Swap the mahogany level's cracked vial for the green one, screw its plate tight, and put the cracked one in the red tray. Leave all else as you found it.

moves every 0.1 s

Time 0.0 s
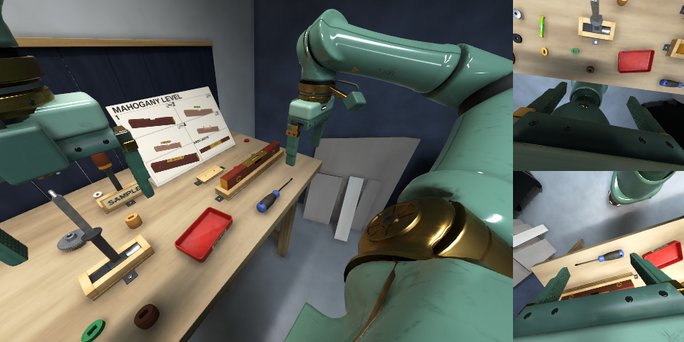C537 R527557343500600500433500426110e594519323 L449545283500600500566500575110e412500222 E452536

hold
R500498499e501494497 L501498499
R501494499e501480491 L501494499e502494499
R502488499e501468486 L501488499e504488497
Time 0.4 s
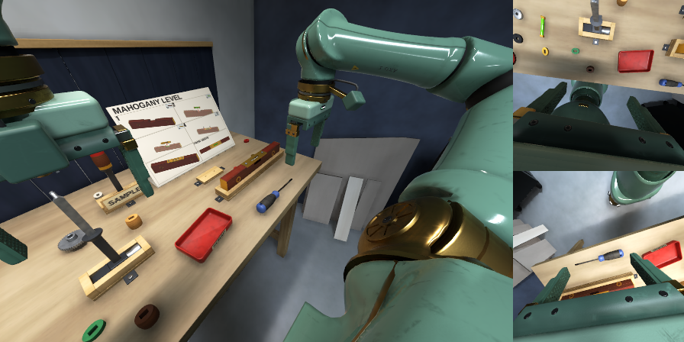C537 R526557343500600500433500426110e594517322 L449545283500600499566500575110e412501222 E452536

R502483498e501462485 L501483498e506483496
R501479498e500459486 L501479498e507479495
R501474499501500501500e499457486 L501475499501500501500e509475494
R501472500e498458487 L501473499e509475495
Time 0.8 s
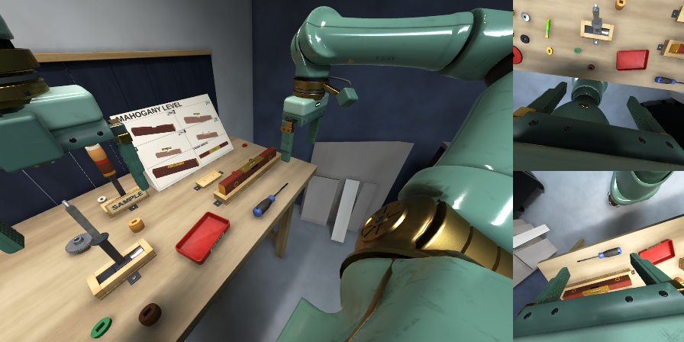C537 R524556345500600500433500426110e591506318 L446544285500600500566500575110e412499223 E452536

R501474500e497463490 L500473499e508477496
R500478500e498470494 L500478500e508478496
R500480499e499473495 L500481501e506480497
R501479499e498472495 L500480500e506480497
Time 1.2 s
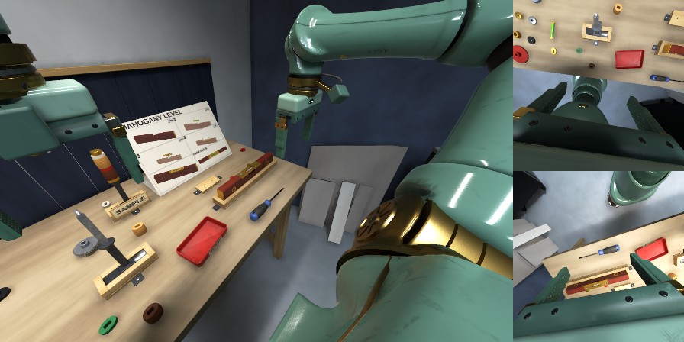C537 R521556348500600501433500426110e587502317 L443543288499600500566500575110e412500224 E452536

R501479500e498472496 L500479499e506479497
R500479500e498472497 L500479499e506479497
R500478500e498472496 L500478500e506479498
R500479499e498473496 L500479500e506479498
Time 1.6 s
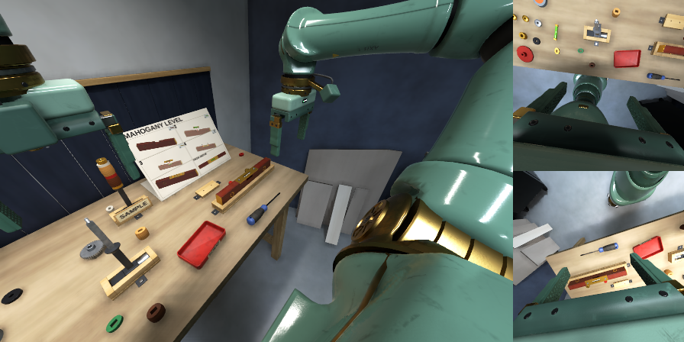C537 R518556351500600501433501426110e583499318 L440543291499600500566500575110e412500225 E452536

R500480499e498475497 L500480500e506479497
R500479500e498475497 L500479499e505481498
R500480500e498475498 L500480500e504481498
R500478500e498474497 L500479500e505480499
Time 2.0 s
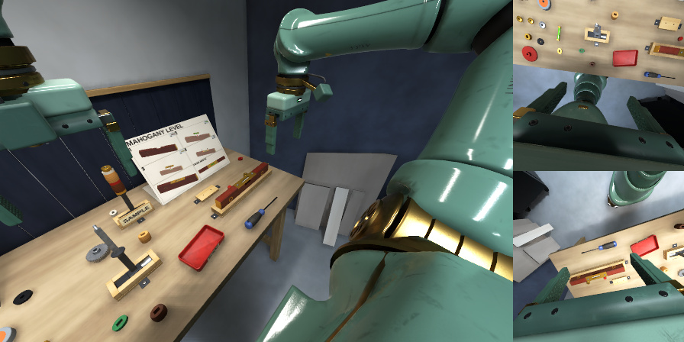C537 R516556353500600501433500426110e580496319 L438544293499600500566500575110e412499226 E452536

R501480500e498475498 L500480500e505480498
R500479499e498475498 L500479499e505479498
R500479499e497475498 L500479500e504480499
R500478500e497474498 L500479500e504480499
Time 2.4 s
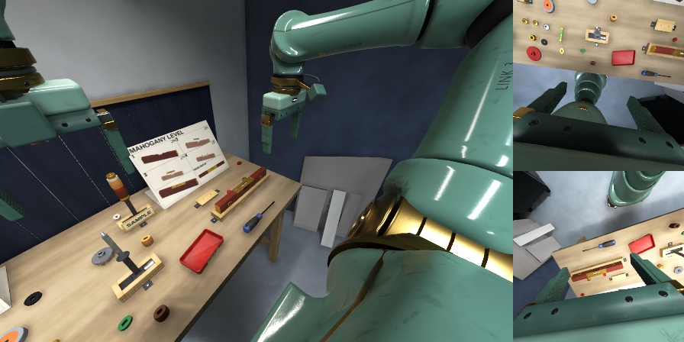C537 R513557355500600501433500426110e577496320 L435544295499600500566500575110e412501228 E452536

R500478500500500500500e496473498 L500478500e504479499
R500479500e496474498 L500479500500500499500e504479499
R500483500e497477500 L500483500e502482500
R500488500500500500500e498481501 L499488500e501486500
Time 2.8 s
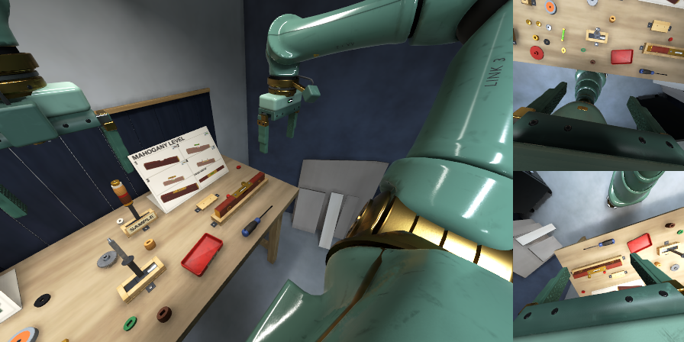C537 R512557356500600501433500426110e574493321 L434545297500600500566500575110e411501229 E452536

R500493500e498488500 L499493500e501492500
hold
hold
hold
hold
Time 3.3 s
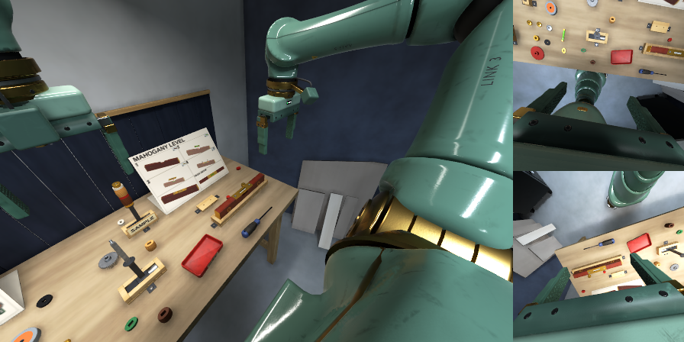C537 R511558357500600501433500426110e573493321 L433546297500600500566500575110e411501229 E452536

R500499499
hold
R502499500500501500500
R506499501499503500500
R511498502499504501500
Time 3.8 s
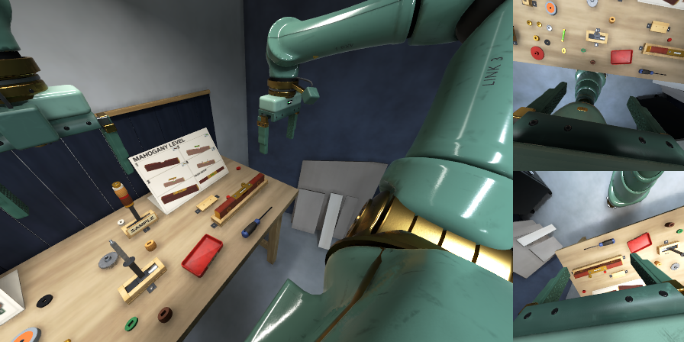C537 R512558357500600500432500427110e574493320 L433546297500600500566500575110e411501229 E452536

R516499502499505502500e516509497
R520500502499506502500e521513497
R522502502499507503500e522515496
R523504501498508503500e523517495
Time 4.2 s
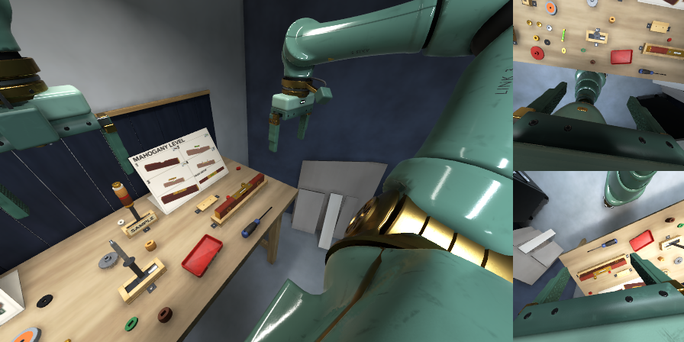C537 R520559358496600499426496433110e582498319 L433546297500600500566500575110e411501229 E452536

R524506500497508503500e524522496
R523509499496507503500e524526498
R521513498495507504500e523529499
R517516496495506504500e521533501
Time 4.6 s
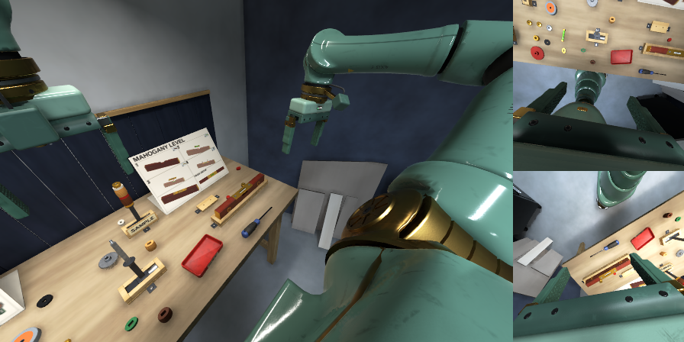C537 R529563358489599494419488443110e592509318 L433546297500600500566500575110e411501229 E452536

R512518495494504504500e518536503
R507519494494502503500e513536506
R501520494494501502500e509537509
R495520494495499502500e504537512
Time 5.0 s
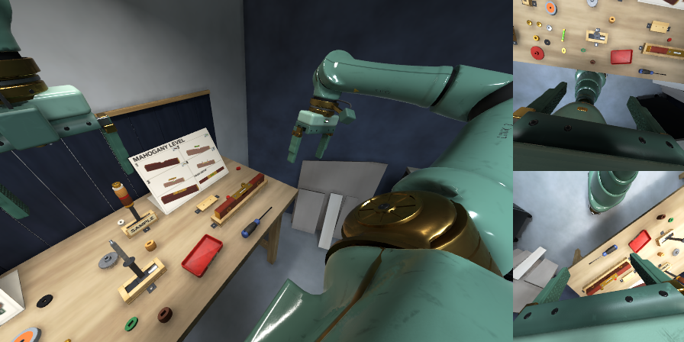C537 R533571356483597486417478448110e598524320 L433546297500600500566500575110e411501229 E452536

R490518495496497501500e499537515 L500500500499500500500
R486516495497495500500e494533517
R483512496499494499500e489528519
R481509497500493498500e487523519
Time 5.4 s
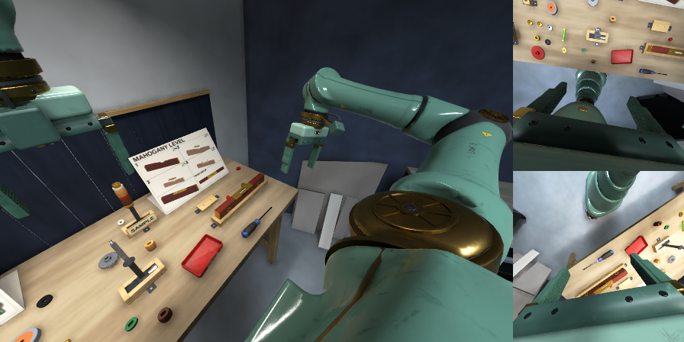C537 R528578354483596480421474444110e596538327 L433546297500600499566500575110e411501230 E452536

R480505498502493498500e483516520
R480502500504493497500e483510519
R481499501505493496500e482506518
R482496502506493496500
